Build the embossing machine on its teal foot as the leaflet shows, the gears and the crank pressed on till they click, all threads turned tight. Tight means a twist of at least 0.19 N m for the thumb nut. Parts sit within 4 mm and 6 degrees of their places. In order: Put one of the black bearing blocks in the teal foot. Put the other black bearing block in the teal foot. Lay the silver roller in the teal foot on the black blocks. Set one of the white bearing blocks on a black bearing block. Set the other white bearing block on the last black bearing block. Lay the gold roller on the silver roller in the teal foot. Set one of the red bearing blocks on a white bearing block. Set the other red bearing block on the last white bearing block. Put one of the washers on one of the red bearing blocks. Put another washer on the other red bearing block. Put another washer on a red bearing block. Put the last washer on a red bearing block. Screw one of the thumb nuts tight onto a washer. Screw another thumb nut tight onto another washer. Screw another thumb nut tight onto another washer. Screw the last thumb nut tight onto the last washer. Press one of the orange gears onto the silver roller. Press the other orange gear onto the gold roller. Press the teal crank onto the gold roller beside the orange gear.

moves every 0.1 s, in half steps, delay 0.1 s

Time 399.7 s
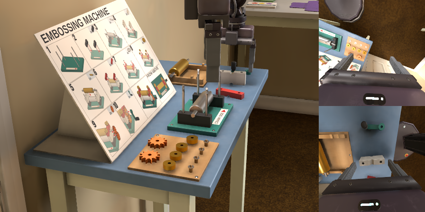C523 R550613574500600500596500472096e561509639 L521564437500600500494500400110e592474421

R501522502
R501512502
hold
hold
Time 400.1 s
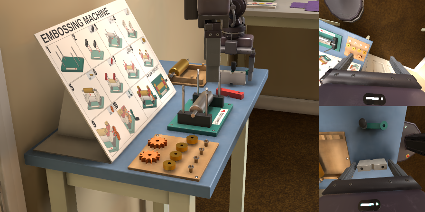C523 R550618575500600500596500472096e560513638 L521564437500600500494500400110e592474421

R503498503500498500479
hold
hold
hold
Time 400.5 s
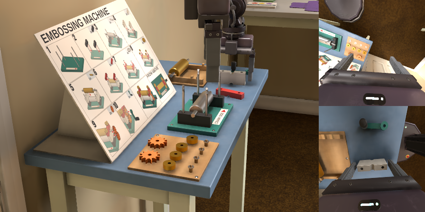C523 R550618575500600500596500473096e560512638 L521564437500600500494500400110e592474421

hold
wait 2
R503500500500500500494
hold
hold
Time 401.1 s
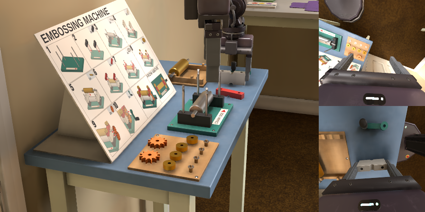C523 R551618575500600500596500473079e560512638 L521564437500600500494500400110e592474421

hold
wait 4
R501488502e500490500
R502472499e501478502
R495454488e498472494
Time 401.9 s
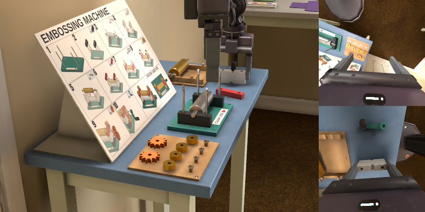C523 R551616574500600500596500473079e560512638 L521564437500600500494500400110e592474421

R489444472500502500500e490470482
R479444449500504500500
R469452431
R467458423500502500500
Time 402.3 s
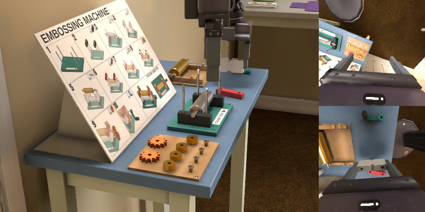C523 R547605566500600500596500471079e558505634 L521564437500600500494500400110e592474421

R465458421500504500500e469476429
R465456421498504501500e477456419
R467456423498504501500e482458422
R468456424
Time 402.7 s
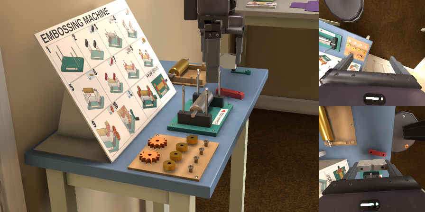C523 R538596548500600500595500469079e551499617 L521564437500600500494500400110e592475421

R467458426500504500500
R470464433e498468428
R475468445498502501500e503466434
R484476461e503482455
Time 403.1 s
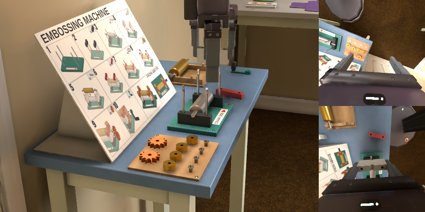C523 R531588532501600500594500466079e549493601 L521564437500600500494500400110e592474421

R490484477498502501500
R496492490
hold
hold
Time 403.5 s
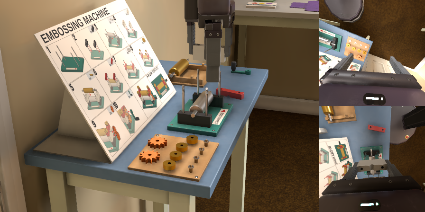C523 R529585527500600500594500465079e549490595 L521564437500600500494500400110e592474421

hold
R503514503
R501526504
R501528504
R503522503
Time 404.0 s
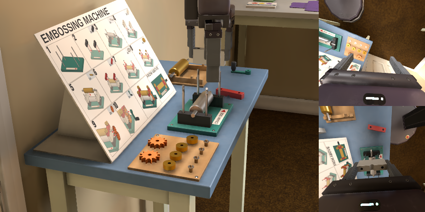C523 R529588527500600500594500465079e549492595 L521564437500600500494500400110e592474421

R503516503
R503512503498498501500
R503512503494498500500
R501512504492500497500
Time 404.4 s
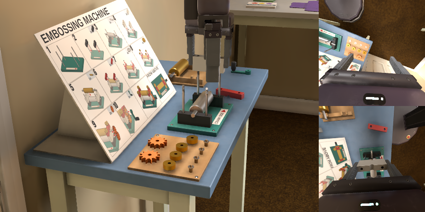C523 R529592528500600499594500466079e548494594 L521564437500600500494500400110e592474421

R501512504
R501512504
hold
hold
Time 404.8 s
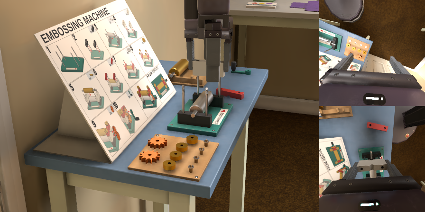C523 R529595528502600495594497466079e547497597 L521564437500600500494500400110e592474421

hold
hold
R501516502504500502500
R503532500508500503500
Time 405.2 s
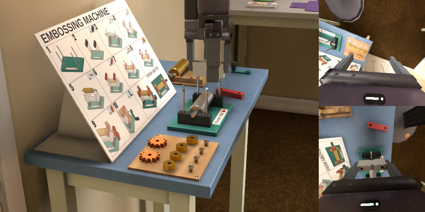C523 R529596528501600496594497466079e547497597 L521564437500600500494500400110e592474421

R503544500
R503548500501500502500
R504538502e497520487
R503524503e499508487
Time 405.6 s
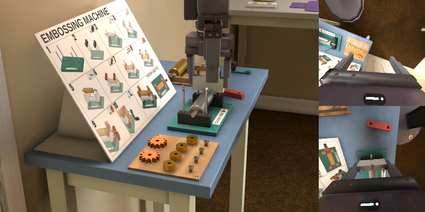C523 R529606527500600500594500466079e546502592 L521564437500600500494500400110e592474421

R503512503e499508493
hold
hold
hold
R501500502500500500515
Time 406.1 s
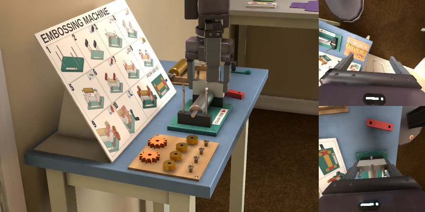C523 R529608528500600500594500466079e546503591 L521564437500600500494500400110e592474421

hold
hold
hold
hold
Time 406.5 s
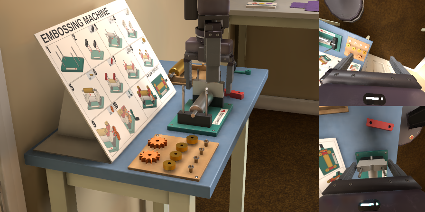C523 R529609527500600500594500466094e546503591 L521564437500600500494500400110e592474421

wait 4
R503496503
hold
hold
hold
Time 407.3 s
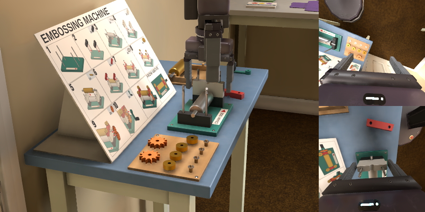C523 R529608528500600500594500466094e546503591 L521564437500600500494500400110e592474421

R503480500
R503458500
R501434502
R501420507498500501494
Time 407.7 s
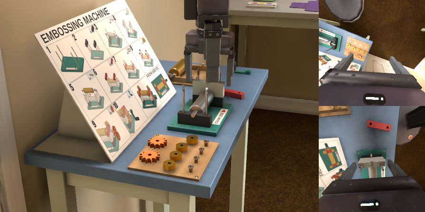C523 R529602528500600500594500466094e546501592 L521564437500600500494500400110e592474421

R495428528496500501500
R487448554494500502500e514466562
R478482578491498502500e516484579
R474512592489496502500e518506593
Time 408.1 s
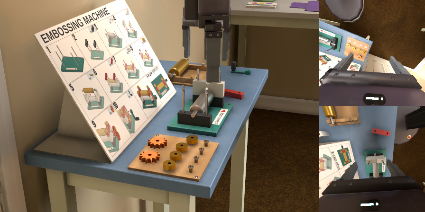C523 R526589535498600496594500466088e549492602 L521564437500600500494500400110e592474421

R470524596487498503500e522516595
R466524594488498505500e526520587
R456526586488498505500e527520573
R445528577486498505500e523524557
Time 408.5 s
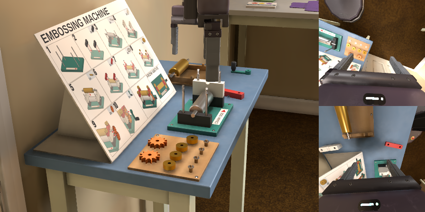C523 R519594556496599487595500468088e554494623 L521564437500600500494500400110e592474421

R432528568486496505500e517526544
R421530559486496505500e504530520
R415530548484498506500e495530504
R411528538484498506500
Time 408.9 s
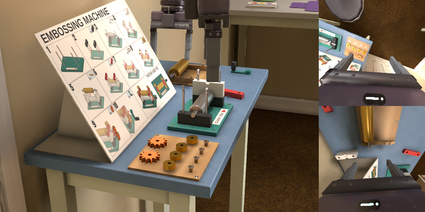C523 R503601570493597475596499471088e558500633 L521564437500600500494500400110e592474421

R416524529487498506500
R426520519488498505500
R445514511493498504500
R466508506495500504500
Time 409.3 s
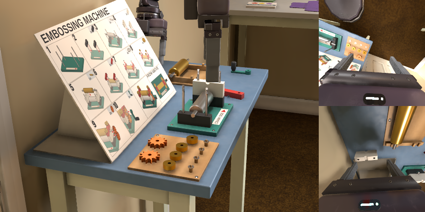C523 R484606576491593466596499473088e555507630 L521564437500600500494500400110e592474421

R486502505497500503500
hold
hold
R503498500
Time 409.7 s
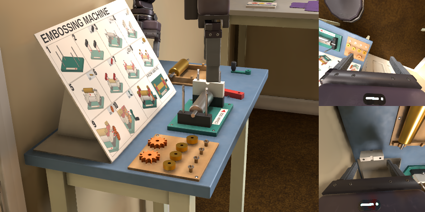C523 R481607576490593464596500473088e554509628 L521564437500600500494500400110e592474421

hold
hold
hold
R503498500
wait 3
R504512502
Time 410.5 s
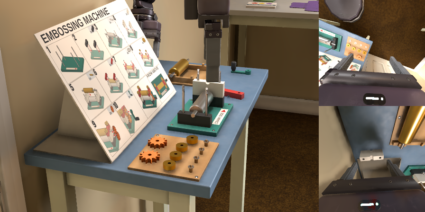C523 R481607576490593464596500473088e554509628 L521564437500600500494500400110e592474421

R504528502
R503538503
R501542502
R503534500
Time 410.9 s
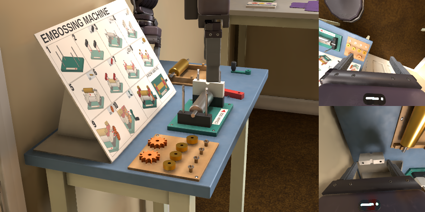C523 R481612576490593464596500473088e553512627 L521564437500600500494500400110e592474421

R503522503
R503510503
hold
hold
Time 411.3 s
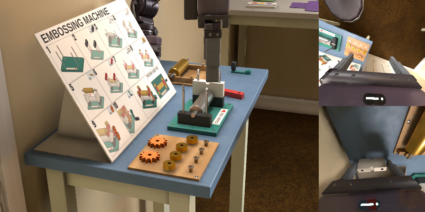C523 R481618576490593464596500473088e552516625 L521564437500600500494500400110e592474421

R503498500500500500487
hold
hold
hold
hold
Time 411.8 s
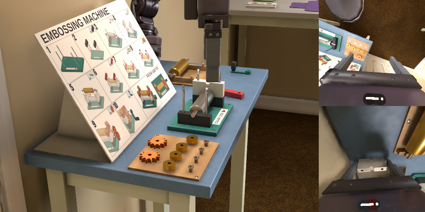C523 R481618576490593464596500473085e552516625 L521564437500600500494500400110e592474421

hold
hold
R501498502500500500495
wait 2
R504498502
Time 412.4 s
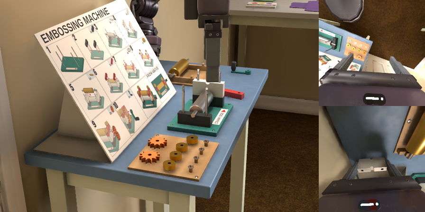C523 R481618576490593464596500473079e552516625 L521564437500600500494500400110e592474421

R504496502
R503484503
R504468502
R521452497e509468516
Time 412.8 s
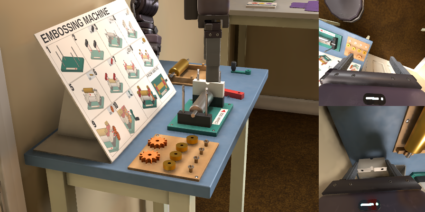C523 R481616576490593464596500473079e552515625 L521564437500600500494500400110e592474421

R543442491e518460529
R568444486500502500500e528464544
R586452480e534468548
R591458473499502498500e533474540
